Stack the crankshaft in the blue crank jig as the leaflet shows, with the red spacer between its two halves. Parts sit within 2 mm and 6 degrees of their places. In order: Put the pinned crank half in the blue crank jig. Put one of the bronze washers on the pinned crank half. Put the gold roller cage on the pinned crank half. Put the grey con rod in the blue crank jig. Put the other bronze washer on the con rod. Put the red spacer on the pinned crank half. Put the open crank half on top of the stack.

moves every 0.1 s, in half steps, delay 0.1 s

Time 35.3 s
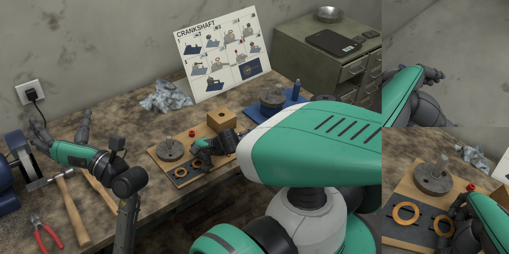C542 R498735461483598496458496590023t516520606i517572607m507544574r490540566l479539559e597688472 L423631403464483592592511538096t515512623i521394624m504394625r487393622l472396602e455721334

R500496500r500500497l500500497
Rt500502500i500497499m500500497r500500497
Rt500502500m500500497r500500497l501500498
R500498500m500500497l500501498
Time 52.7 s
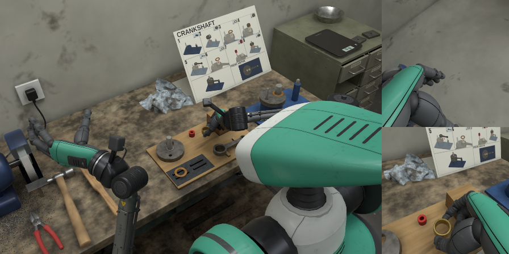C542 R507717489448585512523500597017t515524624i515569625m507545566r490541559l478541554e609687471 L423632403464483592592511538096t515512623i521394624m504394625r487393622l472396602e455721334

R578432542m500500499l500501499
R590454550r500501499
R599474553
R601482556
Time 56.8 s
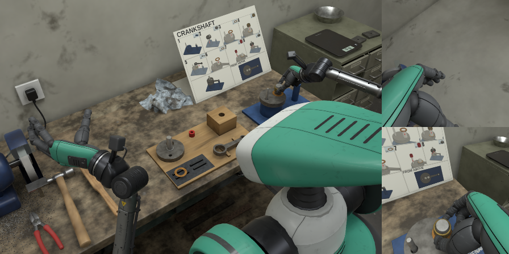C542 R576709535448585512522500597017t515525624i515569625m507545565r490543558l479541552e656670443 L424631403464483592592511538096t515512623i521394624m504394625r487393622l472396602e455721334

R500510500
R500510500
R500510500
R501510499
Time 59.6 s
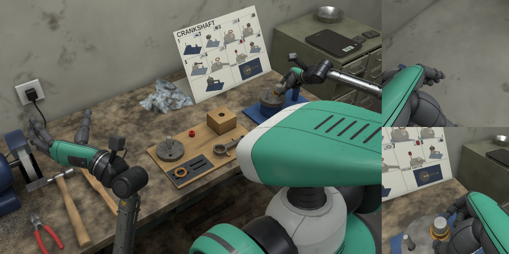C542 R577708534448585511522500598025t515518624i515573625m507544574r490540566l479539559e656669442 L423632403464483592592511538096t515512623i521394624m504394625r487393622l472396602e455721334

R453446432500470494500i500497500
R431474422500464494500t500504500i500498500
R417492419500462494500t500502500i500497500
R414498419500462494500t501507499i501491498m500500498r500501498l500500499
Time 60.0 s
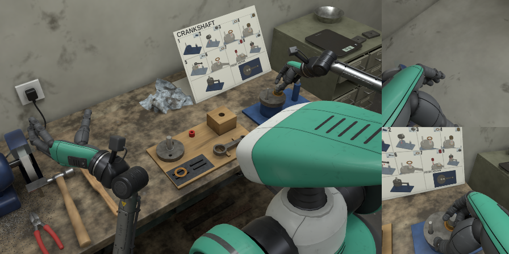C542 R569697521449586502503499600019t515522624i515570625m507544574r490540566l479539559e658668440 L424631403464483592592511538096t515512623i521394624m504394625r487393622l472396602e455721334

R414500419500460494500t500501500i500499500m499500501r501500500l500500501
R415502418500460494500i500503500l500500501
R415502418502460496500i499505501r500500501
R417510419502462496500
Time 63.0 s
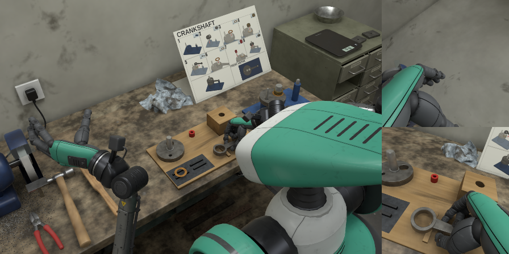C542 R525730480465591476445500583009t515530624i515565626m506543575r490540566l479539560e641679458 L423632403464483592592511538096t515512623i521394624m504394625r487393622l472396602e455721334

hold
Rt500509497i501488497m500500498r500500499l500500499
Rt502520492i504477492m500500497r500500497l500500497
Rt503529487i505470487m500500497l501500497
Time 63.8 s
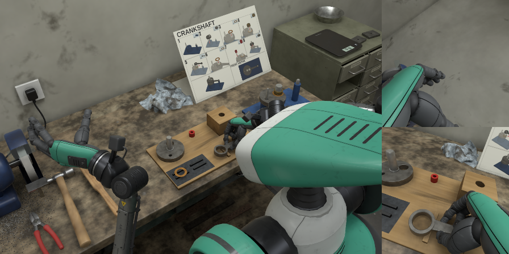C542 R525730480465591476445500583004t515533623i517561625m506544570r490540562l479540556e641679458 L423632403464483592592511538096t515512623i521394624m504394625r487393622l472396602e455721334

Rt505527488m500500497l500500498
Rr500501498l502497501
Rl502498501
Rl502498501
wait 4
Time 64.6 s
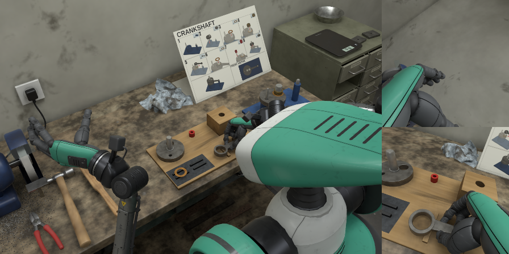C542 R525730480465591476445500583003t515534623i517561625m507544566r490541559l480537555e641679458 L424632403464483592592511538096t515512623i521394624m504394625r487393622l472396602e455721334

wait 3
R500476500
R500448500
R503416503
R508398506
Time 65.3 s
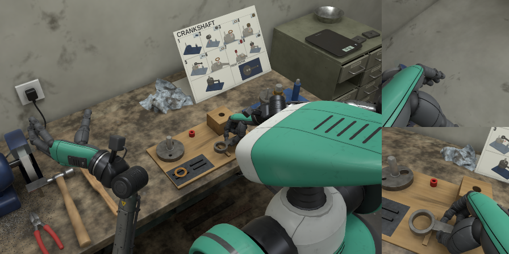C542 R525724480465591476445500583003t515534623i517561625m507544566r490541559l480537555e641679458 L423632403464483592592511538096t515512623i521394624m504394625r487393622l472396602e455721334

R523390519
R541400538501500499500
R560426559
R574454573
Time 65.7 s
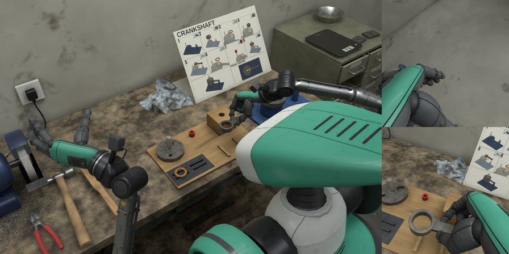C542 R531703485465591477445500583003t515534623i517561625m507544566r490541559l480537555e644675456 L423632403464483592592511538096t515512623i521394624m504394625r487393622l472396602e455721334

R582476582499498499500
R583486584501498499500
R583492584501498499500
R583494584
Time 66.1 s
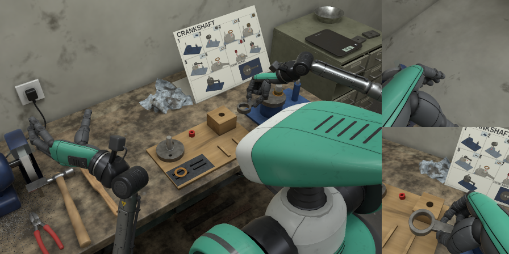C542 R548699502466591477444500583003t515534623i517561625m507544566r490541559l480537555e650672450 L424632403464483592592511538096t515512623i521394624m504394625r487393622l472396602e455721334

R583494584501500499500
R583494584503500497500
R585494582
R582494582500498497500
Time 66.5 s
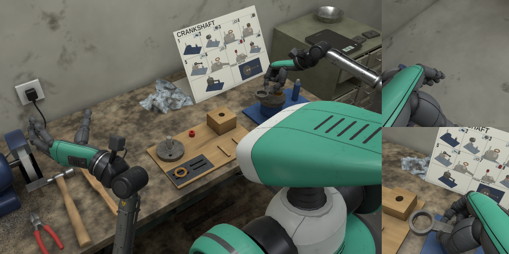C542 R565698520467592478444500583003t515534623i517561625m507544566r490541559l480537555e651671449 L424631403464483592592511538096t515512623i521394624m504394625r487393622l472396602e455721334

R578500581
R572504578501500499500
R556510563
R535512544501500499500
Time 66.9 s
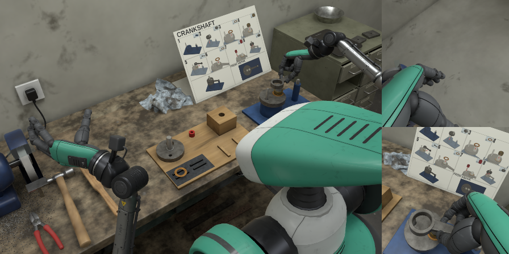C542 R581698536468592478443500582003t515534623i517561625m507544566r490541559l480537555e647673453 L424632403464483592592511538096t515512623i521394624m504394625r487393622l472396602e455721334

R515508522
hold
hold
hold
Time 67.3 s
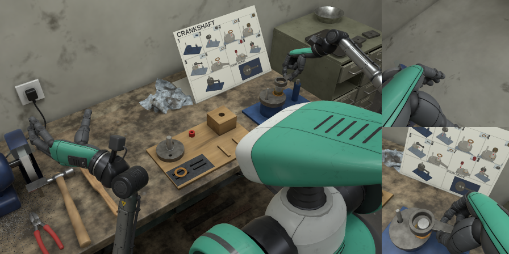C542 R584700540469592478443500582003t515534623i517561625m507544566r490541559l480537555e644674456 L424632403464483592592511538096t515512623i521394624m504394625r487393622l472396602e455721334

hold
hold
R500500500500502500500
R500504500501506501500
R500508500503510503500
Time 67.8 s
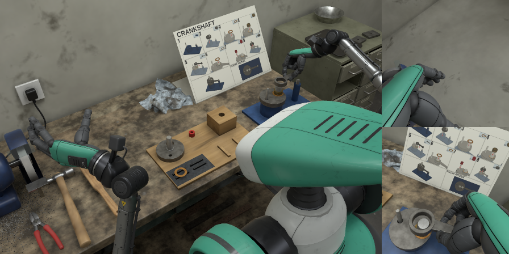C542 R584700540468592478444500583003t515534623i517561625m507544566r490541559l480537555e644674455 L424632403464483592592511538096t515512623i521394624m504394625r487393622l472396602e455721334

R501510501501514504500
R501510501500512503500
R501510501500508503500
R500508500
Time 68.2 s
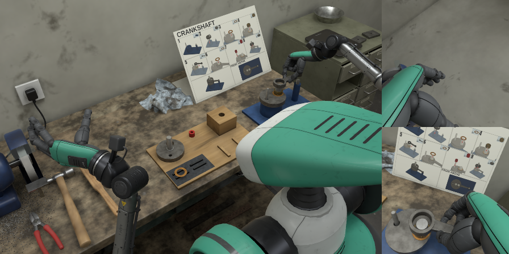C542 R584703541465592482451498587003t515534623i517561625m507544566r490541559l480537555e647673453 L424631403464483592592511538096t515512623i521394624m504394625r487393622l472396602e455721334

R501508499
R501510499
R500510500
R500510500
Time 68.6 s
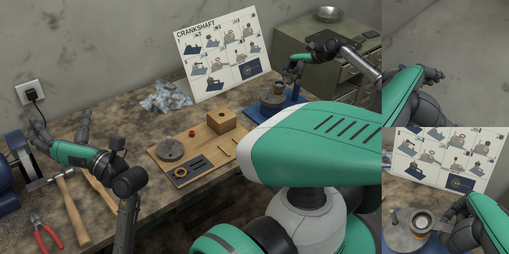C542 R584705541464592482451498587003t515534623i517561625m507544566r490541559l480537555e648673452 L424632403464483592592511538096t515512623i521394624m504394625r487393622l472396602e455721334

R500510500
R501510499
R499510499
R499510499
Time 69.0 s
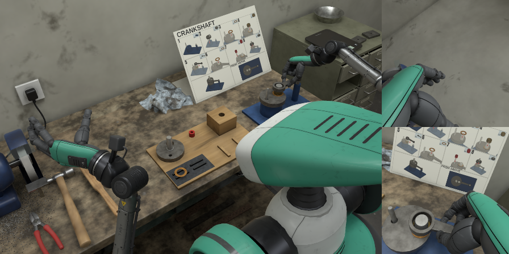C542 R584708541464592482451498587003t515534623i517561625m507544566r490541559l480537555e648673452 L424632403464483592592511538096t515512623i521394624m504394625r487393622l472396602e455721334

R499510499
R500510500
R500510500
R500510500
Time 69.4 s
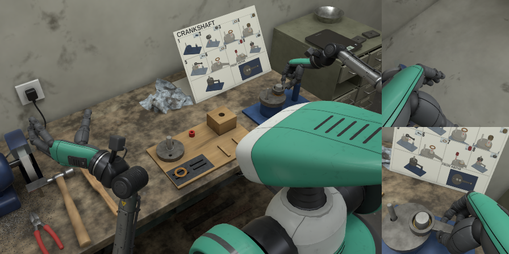C542 R584710541464592482451498587004t515534623i517561625m507544566r490541559l480537555e648674452 L424631403464483592592511538096t515512623i521394624m504394625r487393622l472396602e455721334

R501508499
R500508500
R500508500
hold
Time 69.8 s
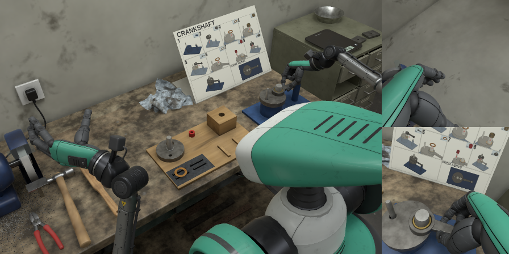C542 R584712541464592482451498587004t515533623i517561625m507544566r490541559l480537555e648674452 L424631403464483592592511538096t515512623i521394624m504394625r487393622l472396602e455721334

hold
R500498500
hold
hold
hold
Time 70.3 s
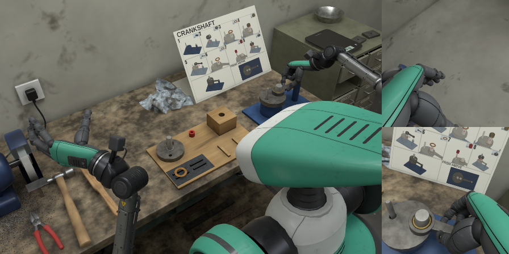C542 R584712541464592482451498587004t515533623i517561625m507544566r490541559l480537555e648674452 L424632403464483592592511538096t515512623i521394624m504394625r487393622l472396602e455721334

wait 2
R500500500t504526489i503474489l500500501
Rt502516495i501487496m500500501
Rt501495502i499510502m500500503r500500501l500500501
Rt499470503i498533501m500500505r500500504l500500501
Rt498458500i499541499l499501502
Rt500463497i500529497m500500505r500499503
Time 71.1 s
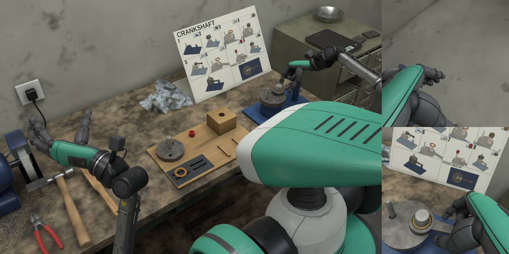C542 R584712541464592482451498587032t515516627i515583628m507544570r491541562l479537557e648674452 L424631403464483592592511538096t515512623i521394624m504394625r487393622l472396602e455721334

Ri500514496r500499503l500501501
Rt501493498l500501501
hold
Rr499501501l500501501
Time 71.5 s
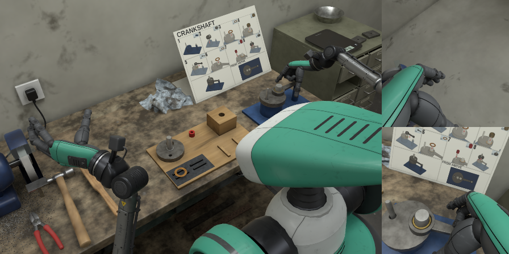C542 R584712541464592482451498587069t515488623i515601625m507544574r491540565l479538558e648674452 L424631403464483592592511538096t515512623i521394624m504394625r487393622l472396602e455721334

hold
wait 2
R504478499t500507501i500499500
R504456496501500499500t500512501i500493500
R484448477t500514500i500490500
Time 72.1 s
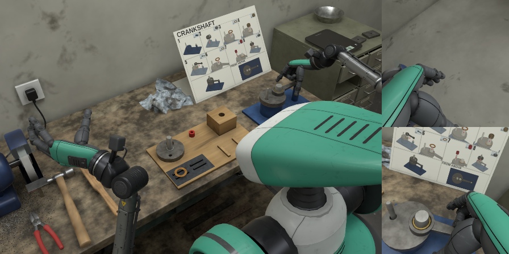C542 R584710541464592482452498587063t515492624i515599626m507544574r490540566l478539559e648674452 L424632403464483592592511538096t515512623i521394624m504394625r487393622l472396602e455721334

R455456452502502496500t500512495i500492498
R432478432503502494500t500512488i500491490
R416496425503502494500t500511485i500489483
R412508420502502496500t501510496i500494498m500500499
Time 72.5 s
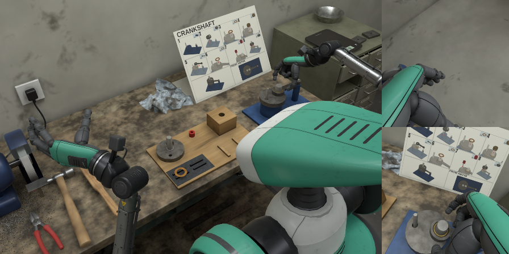C542 R574703531467593485452497588038t516510616i515584620m507544574r490540566l478539559e651671449 L424631403464483592592511538096t515512623i521394624m504394625r487393622l472396602e455721334

R412510420502502496500t500499500i500501499m499500500
R414510422502500496500t500500497i501499496
R412510423502500496500t500506496i501492495m500500499r500500499l500500499
R412510423502502496500t500515495i501485496m500500497r500500497l501500497
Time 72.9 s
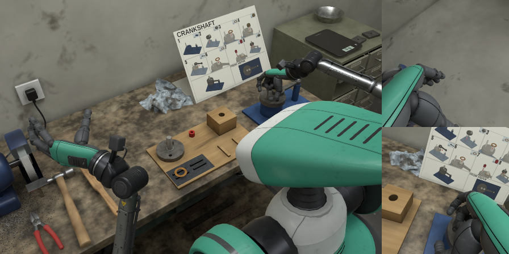C542 R557705515470594486453498588031t516515611i516579612m506544574r490540566l478539559e651671449 L424631403464483592592511538096t515512623i521394624m504394625r487393622l472396602e455721334

R412510420502502496500t499499500i499501500m500500501r500500501l501500501
R412508420504502496500t500499501i500500499m500500499r500500499l501500500
R414508422504502496500t500492498i499508496m500500502r500500502l500500502
R414510422502502496500t500495498i500504497e442526546
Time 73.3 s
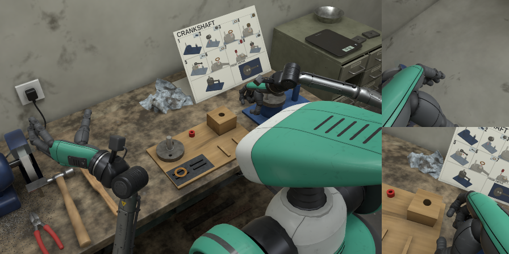C542 R539707499473596489454497589024t516519610i516574611m506544573r490540565l479539559e645675455 L424631403464483592592511538096t515512623i521394624m504394625r487393622l472396602e455721334

R412510423502502496500
R411508422503500494500
R412510420503500494500
R412510420502502496500
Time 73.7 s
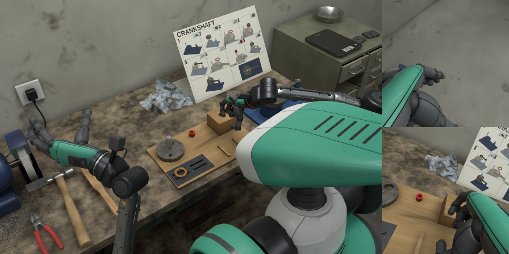C542 R521709483476597491455497589031t515515608i516579608m506544574r490540566l479539560e631681464 L424632403464483592592511538096t515512623i521394624m504394625r487393622l472396602e455721334

R412510420503502497500
R412508420503502497500e380516524
R414510422503502494500e376510514
R414516425503502494500e375510504
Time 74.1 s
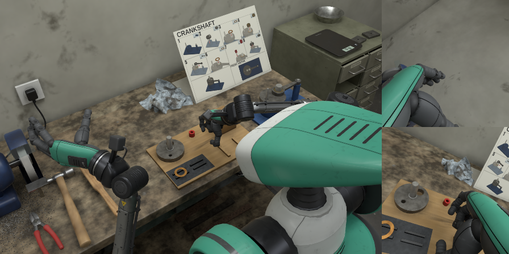C542 R503711467478597493457497590031t515515608i516579608m506544574r490540566l479539560e608686471 L424631403464483592592511538096t515512623i521394624m504394625r487393622l472396602e455721334

R416526428503502494500e381514493
R430550439e407522485
R448568456503500497500e436526483
R471570475503500497500
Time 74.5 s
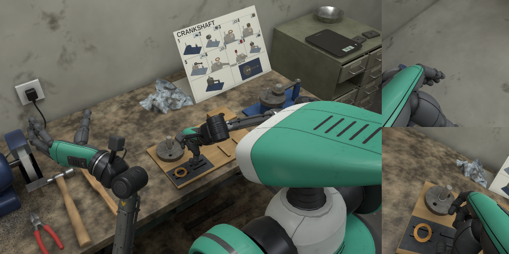C542 R487719453482598495458497591031t515515608i516579608m506544574r490540566l479539560e584689471 L423632403464483592592511538096t515512623i521394624m504394625r487393622l472396602e455721334

R488552490
R497526500
R500510500
hold
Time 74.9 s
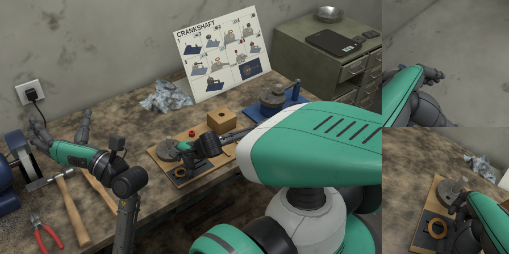C542 R485728451483598496457497590031t515515608i516579608m506544574r490540566l479539560e580694469 L424631403464483592592511538096t515512623i521394624m504394625r487393622l472396602e454721335

hold
R500502500
R500506500
R500510500
R497512500
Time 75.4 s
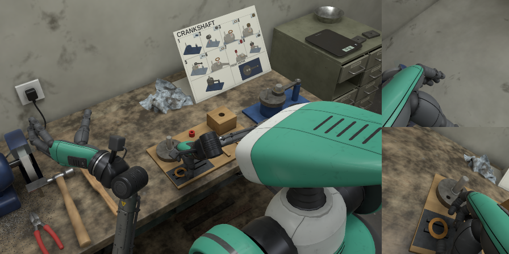C542 R484729451483598496457497590031t515515608i516579608m506544574r490540566l479539560e580694469 L423632403464483592592511538096t515512623i521394624m504394625r487393622l472396602e454721334

R497512500
R496512498
R499510499500502500500
R499510499
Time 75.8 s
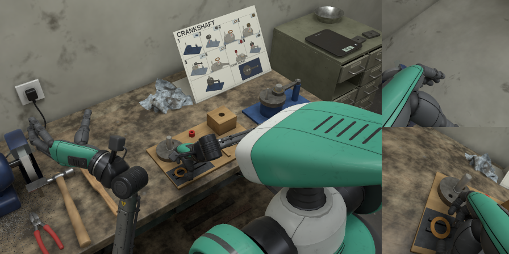C542 R484731451483598496457497590031t515515608i516579608m506544574r490540566l479539560e580695468 L423632403464483592592511538096t515512623i521394624m504394625r487393622l472396602e454721334

R497510500
R497512500
R499512499
R500512500
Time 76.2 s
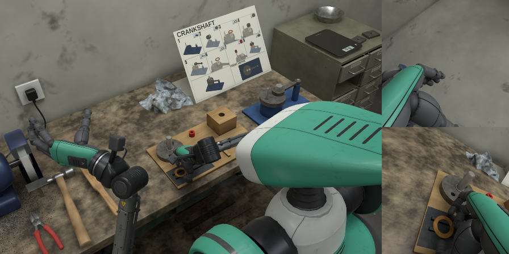C542 R483734451483598496458497591031t515515608i516579608m506544574r490540566l479539560e579696468 L423632403464483592592511538096t515512623i521394624m504394625r487393622l472396602e454721334

R500510500
R500508500
R500508500
R500510500
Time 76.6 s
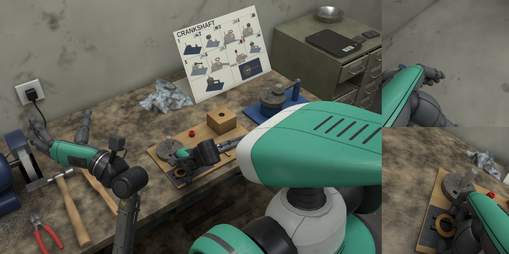C542 R483736451483598496458497591031t515515607i516579608m506544574r490540566l479539560e579697467 L424631403464483592592511538096t515512623i521394624m504394625r487393622l472396602e454721334

R500500500
hold
hold
hold
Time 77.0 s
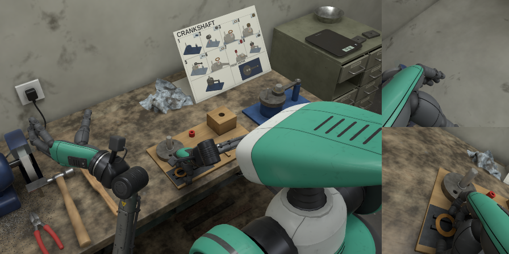C542 R483736451483598496458497591031t515515607i516579608m506544574r490540566l479539560e579697467 L423632403464483592592511538096t515512623i521394624m504394625r487393622l472396602e455721334

hold
hold
R501498501t501505499i501496499
R503496503500498500500
hold
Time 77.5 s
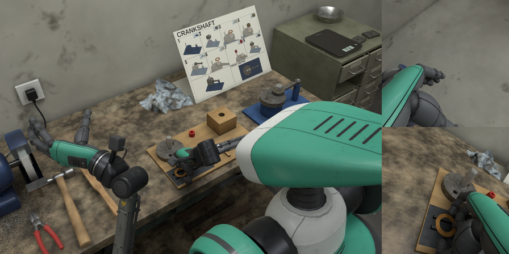C542 R483736451483598496458497591027t516517607i516576608m506544574r490540566l479539560e579697467 L423632403464483592592511538096t515512623i521394624m504394625r487393622l472396602e454721335

R501496501t501504500i500496500
Rt500501499i500498499m500500499r500500499l500500499
Ri500498500m501500500r501500500l501500500
Rt500499500
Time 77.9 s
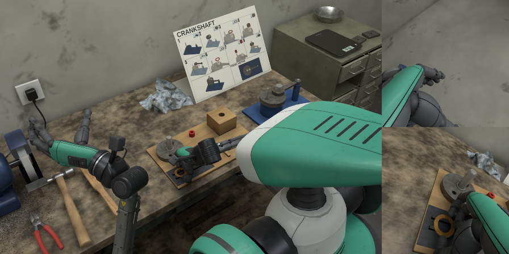C542 R484735451483598496457497590022t516521606i517573607m506544574r490540566l478539559e580697468 L424631403464483592592511538096t515512623i521394624m504394625r487393622l472396602e454721335

R500498500t500501500i500497500m500500498r500500498l500500498
Rm500500497r499500497l500500497
R500496500t500503499i500496499m500500497
Rm500500497r500500497l501501498
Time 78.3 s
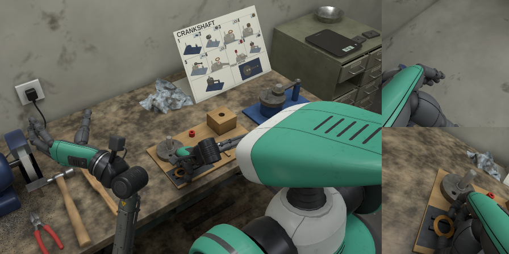C542 R484735451483598496457497590021t516521606i517571607m507544572r490540564l479539557e580697468 L424631403464483592592511538096t515512623i521394624m504394625r487393622l472396602e454721334

Rm500500497l500501498
Rt500502500m500500497r500501498
Rr500501498
hold
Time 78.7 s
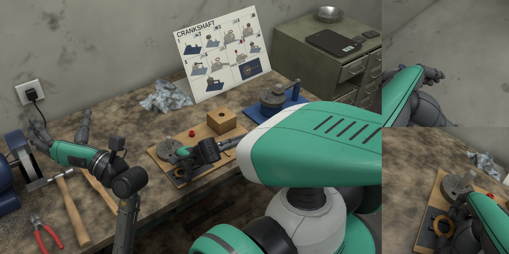C542 R483735451483598496457497590021t517521607i517571608m507544568r490541561l478540555e580697468 L423632403464483592592511538096t515512623i521394624m504394625r487393622l472396602e454721334

hold
Rl501499500
hold
hold
Rl501499500
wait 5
R500498500
R500496500
R500494500
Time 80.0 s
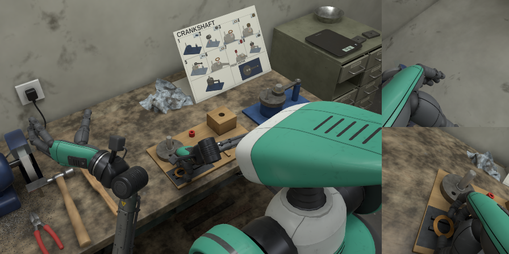C542 R483734451483598496457497590021t516521607i517571608m507544567r490541560l479538555e580697468 L423632403464483592592511538096t515512623i521394624m504394625r487393622l472396602e454721334

R501490499
R503474500
R507454504
R525440521500502500500
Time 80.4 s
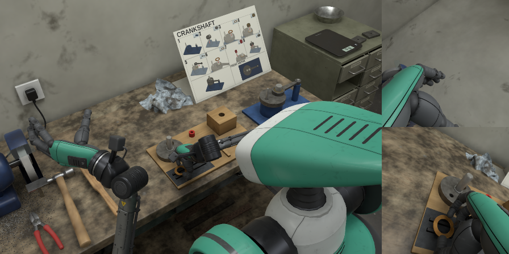C542 R484731451483598496458497590021t516521607i517571608m507544567r490541560l479538555e580696468 L423632403464483592592511538096t515512623i521394624m504394625r487393622l472396602e454721334

R548436537500506500500
R570448555500508500500e574472518
R581464567500508500500e593474515
R588476571500508500500e603478508
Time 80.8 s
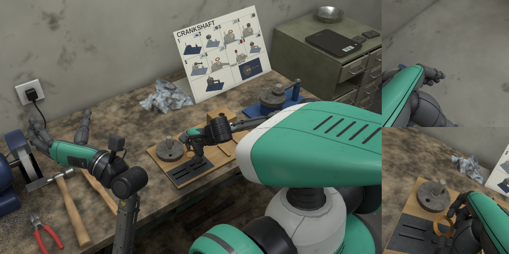C542 R494719460482598497461496592021t516521607i517571608m507544567r490541560l479538555e588691471 L423632403464483592592511538096t515512623i521394624m504394625r487393622l472396602e455721334

R588480571499508499500e602482501
R587480570499510499500e601478494
R587478570499510499500
R587476570500508500500
